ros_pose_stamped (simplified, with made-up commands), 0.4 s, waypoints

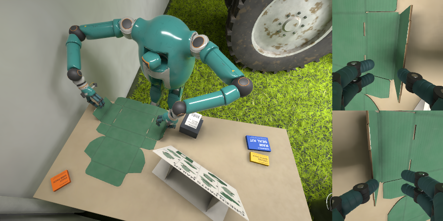R 464 -263 98, 10 37 -92, -18 92 35, 33, tips 0 -22 143, 12 28 147, -12 28 147. L 405 196 99, 3 -35 -93, -13 93 -36, 33, tips 0 23 144, 12 -27 147, -12 -27 147. Base. Camera 787 402 898, -50 -25 -83, -44 90 0
right_pose: {position: {x: 0.4639, y: -0.2627, z: 0.0976}, orientation: {x: -0.078, y: 0.977, z: 0.186, w: 0.065}}
right_gripper: {position: 0.0327}
right_thumb: {thumb_x: 0.0000, thumb_y: -0.0219, thumb_z: 0.1428}
right_index: {index_x: 0.0115, index_y: 0.0279, index_z: 0.1467}
right_middle: {middle_x: -0.0115, middle_y: 0.0279, middle_z: 0.1467}
left_pose: {position: {x: 0.4051, y: 0.1960, z: 0.0985}, orientation: {x: -0.064, y: 0.981, z: -0.181, w: 0.002}}
left_gripper: {position: 0.0331}
left_thumb: {thumb_x: 0.0000, thumb_y: 0.0227, thumb_z: 0.1436}
left_index: {index_x: 0.0115, index_y: -0.0274, index_z: 0.1465}
left_middle: {middle_x: -0.0115, middle_y: -0.0274, middle_z: 0.1465}
base: {forward: 0.0000, left: 0.0000, turn_left: 0.000}

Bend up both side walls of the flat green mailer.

right_pose: {position: {x: 0.4895, y: -0.3039, z: 0.0822}, orientation: {x: -0.082, y: 0.956, z: 0.279, w: 0.051}}
right_gripper: {position: 0.0238}
right_thumb: {thumb_x: 0.0000, thumb_y: -0.0200, thumb_z: 0.1447}
right_index: {index_x: 0.0115, index_y: 0.0200, index_z: 0.1462}
right_middle: {middle_x: -0.0115, middle_y: 0.0200, middle_z: 0.1462}
left_pose: {position: {x: 0.4187, y: 0.2446, z: 0.0851}, orientation: {x: -0.062, y: 0.958, z: -0.281, w: 0.008}}
left_gripper: {position: 0.0235}
left_thumb: {thumb_x: 0.0000, thumb_y: 0.0199, thumb_z: 0.1447}
left_index: {index_x: 0.0115, index_y: -0.0208, index_z: 0.1465}
left_middle: {middle_x: -0.0115, middle_y: -0.0208, middle_z: 0.1465}
base: {forward: -0.0001, left: 0.0000, turn_left: 0.000}
